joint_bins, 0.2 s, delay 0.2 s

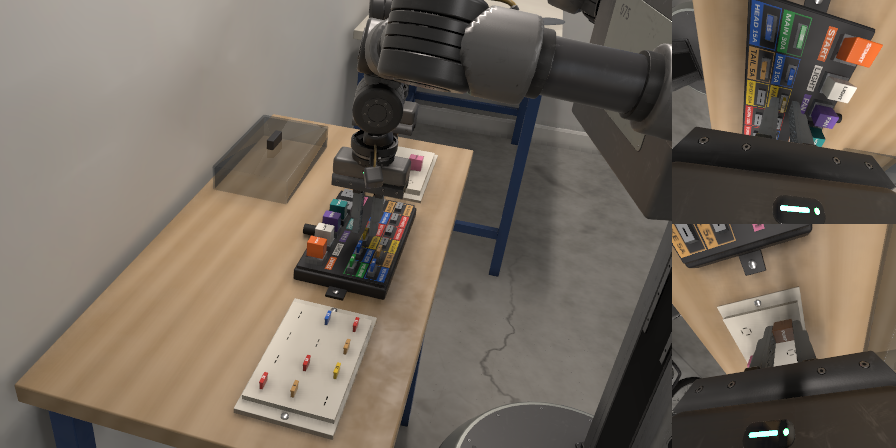R joints 102 32 -119 120 -65 -2 100, 445 -232 48, 0 0 -100, 97 -26 0, 25. L joints 99 -1 -112 95 -68 7 80, 478 10 55, 0 0 -100, 96 -26 0, 16. Torso joints 712. Camera 551 938 639, -2 -85 -53, -100 -1 7

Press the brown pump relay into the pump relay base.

132 121 133 124 125 136 132 0 132 142 128 139 126 128 124 37 128
